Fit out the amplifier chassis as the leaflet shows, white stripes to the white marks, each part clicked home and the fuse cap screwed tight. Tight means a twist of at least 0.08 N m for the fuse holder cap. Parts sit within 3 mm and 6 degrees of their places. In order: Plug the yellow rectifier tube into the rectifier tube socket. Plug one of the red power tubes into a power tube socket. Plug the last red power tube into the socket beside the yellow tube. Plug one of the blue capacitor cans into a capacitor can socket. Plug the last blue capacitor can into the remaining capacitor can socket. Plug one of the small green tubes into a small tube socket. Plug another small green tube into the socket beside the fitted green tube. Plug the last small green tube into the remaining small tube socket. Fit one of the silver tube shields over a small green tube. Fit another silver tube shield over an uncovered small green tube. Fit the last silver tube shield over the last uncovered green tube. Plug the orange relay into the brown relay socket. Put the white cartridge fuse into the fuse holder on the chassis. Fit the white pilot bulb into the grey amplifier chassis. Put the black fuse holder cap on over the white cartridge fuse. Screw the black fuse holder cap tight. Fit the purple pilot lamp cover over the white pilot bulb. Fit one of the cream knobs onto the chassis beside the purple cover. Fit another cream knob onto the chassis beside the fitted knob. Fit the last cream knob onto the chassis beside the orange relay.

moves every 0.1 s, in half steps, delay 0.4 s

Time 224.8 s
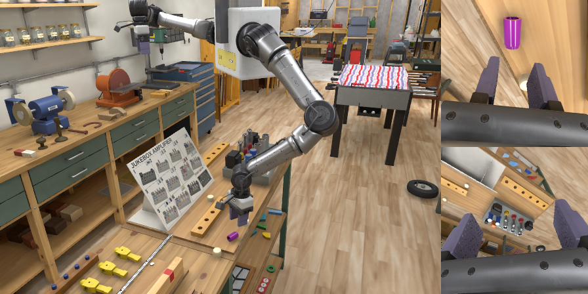C525 R411551620500600500464500593094e407517700 L510688491494600495441500581039e578592496

hold
L497508499492502510500
L497518497484502518500
L498532501484502518500
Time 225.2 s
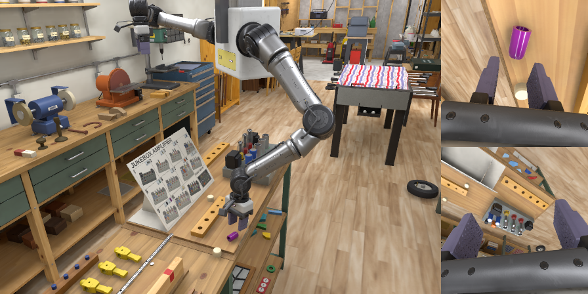C525 R411551620500600500464500593094e407517700 L509690489494600494431500572039e577595499

L497540499485502516500
L497540497
L500534500
L499518498
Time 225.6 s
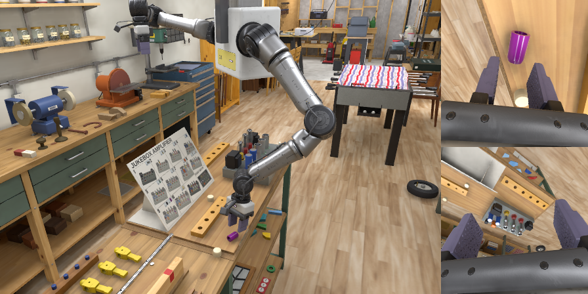C525 R411551620500600500464500593094e407517700 L509693489487598487432500573039e579596501

L500506500
hold
L500500500500500500461
hold
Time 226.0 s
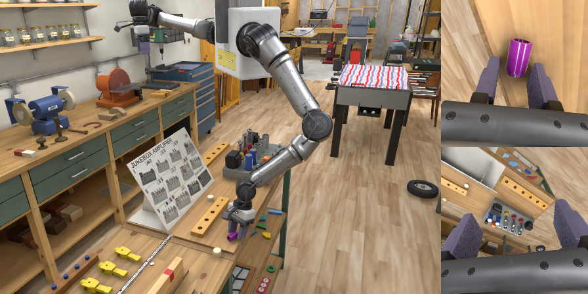C525 R411551620500600500464500593094e407517700 L508700489481597483432500573039e578602508

hold
hold
hold
hold
hold
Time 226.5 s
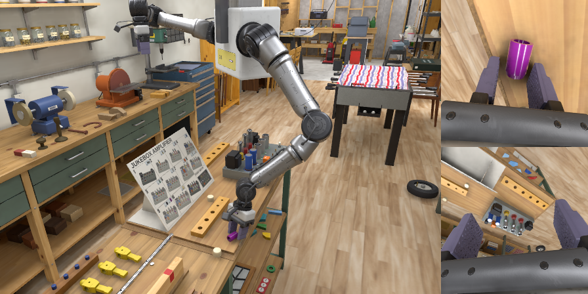C525 R411551620500600500464500593094e407517700 L508700489481597483432500574035e578602508

hold
L501484502502498499500
L503464507503496497500
L514438531508494490500
L525424561517490484500
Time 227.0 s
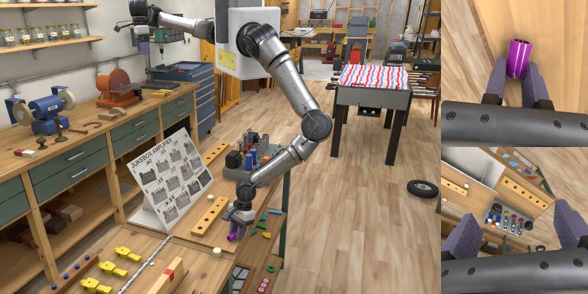C525 R411551620500600500464500593094e407517700 L508700489481597483432500574024e578602508

L539424592521488479500
L549436614525486478500
L555450631527486477500
L555460636527486477500
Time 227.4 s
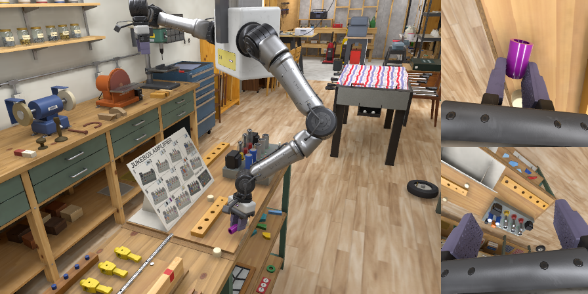C525 R411551620500600500464500593094e407517700 L510691493486598486430500571024e581599506

L555468637526486480500
L556474639528486479500
L557474641528486479500
L554474638529484481500
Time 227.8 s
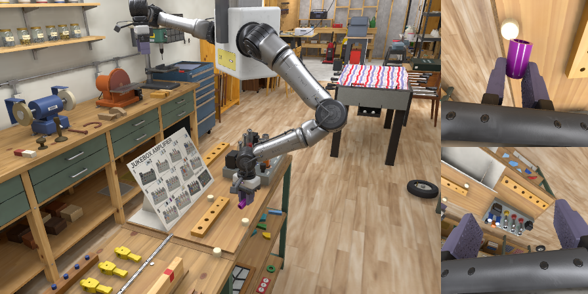C525 R411551620500600500464500593094e407517700 L520678516502600503423500564024e589592506

L555474637529484482500
L555472637529486482500
L554472638529486482500
L554472638530486484500
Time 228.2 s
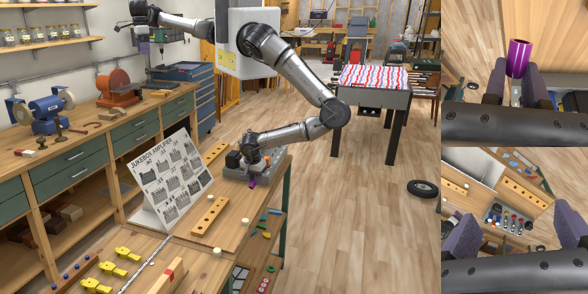C525 R411551620500600500464500593094e407517700 L532673545515596522417501556024e595593515

L553472636530486484500
L553470636531486486500
L553470636531486486500
L553470636529486487500
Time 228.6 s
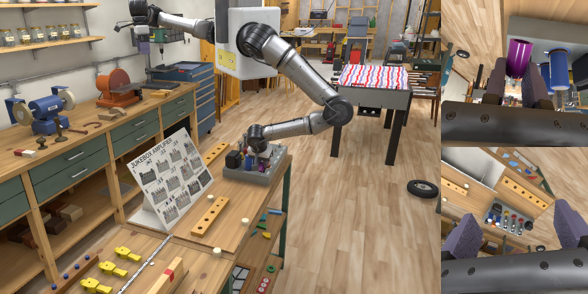C525 R411551620500600500464500593094e407517700 L543667573523587543412500547024e602594528

L550470635530486489500e516488541
L550470635531486490500e501500506
L551474633533486490500e490512493
L552480635533486490500e492514517
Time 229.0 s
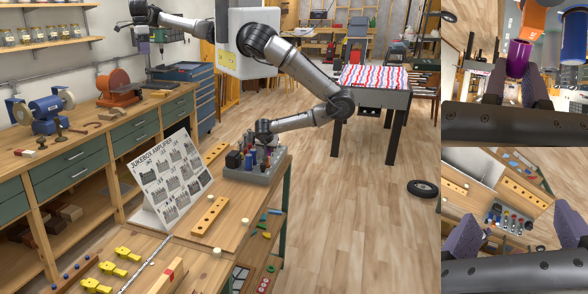C525 R411551620500600500464500593094e407517700 L554661601526573563407500538024e609592542

L551494633533486491500
L549510629532486492500
L541540611530486493500
L531564587528488494500
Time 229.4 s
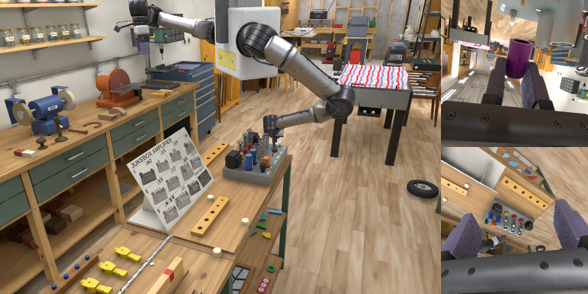C525 R411551619500600500464500593094e407517700 L564655630524555580404500529024e610591548

L517566547521490497500
L506552517513494499500
L502530499
hold
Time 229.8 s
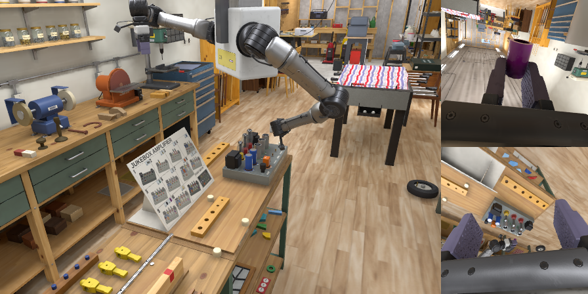C525 R411551620500600500464500593094e407517700 L574659655518535592402501519024e608595559

L499502498500500500500
hold
hold
L500504500
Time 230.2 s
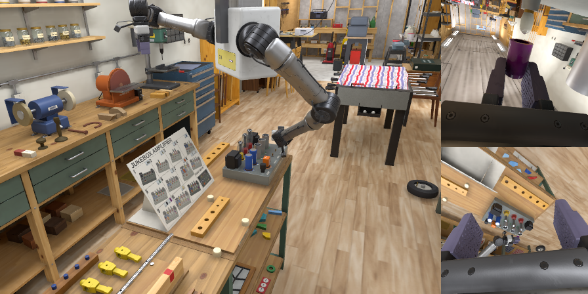C525 R411551620500600500464500593094e407517700 L575668659515527595401500515024e602602563

L500508500
L500516500
L500522500
L500526500
L499526498
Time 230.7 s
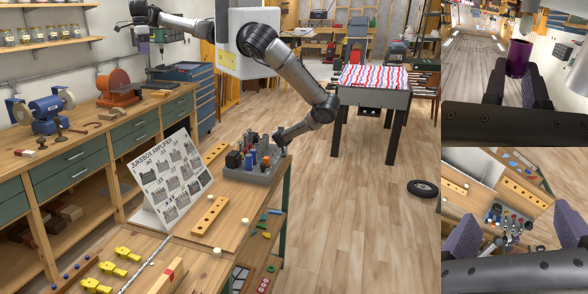C525 R411551620500600500464500593094e407517700 L575669659515526595401500515024e602603563

L499520498
L500512500
L501510502
L500512500
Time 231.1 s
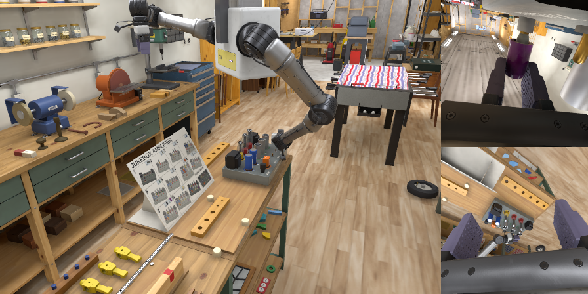C525 R411551620500600500464500593094e407517700 L575673659515526595401500515024e600604565

L500512500
L500512500
L500514500
L500512500
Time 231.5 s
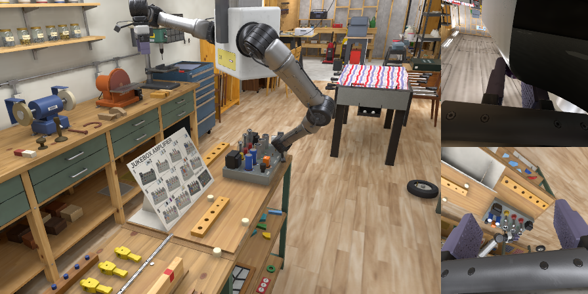C525 R411551620500600500464500593094e407517700 L575676659515526595401500515024e598606566

L500514500
L500516500
hold
L503514501
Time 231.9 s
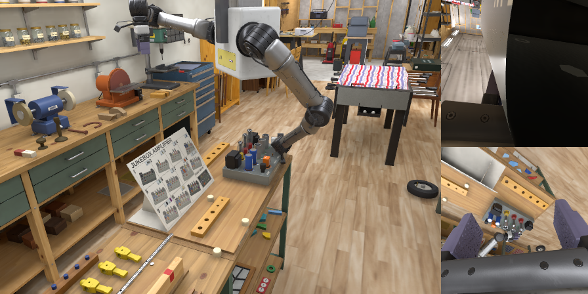C525 R411551619500600500464500593094e407517700 L575678659515526596401500515024e597607566

L502508499
L502504499
L502502499
hold
hold
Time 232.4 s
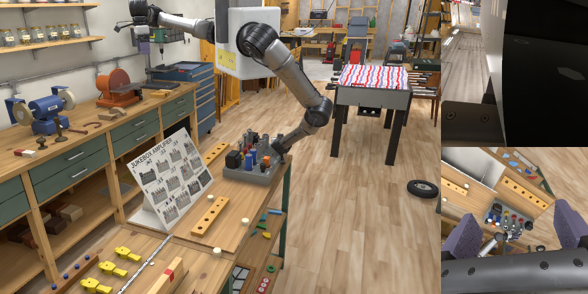C525 R411551619500600500464500593094e407517700 L575678659515525596401500515024e596607567

L502500499
hold
hold
L502498499500500500514
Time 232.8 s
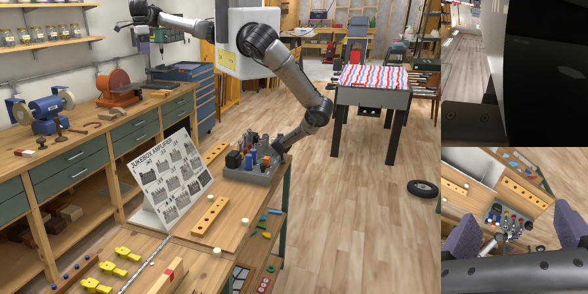C525 R411551620500600500464500593094e407517700 L575678659515526595401500515024e597607566

hold
hold
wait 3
L500492500
L498478501
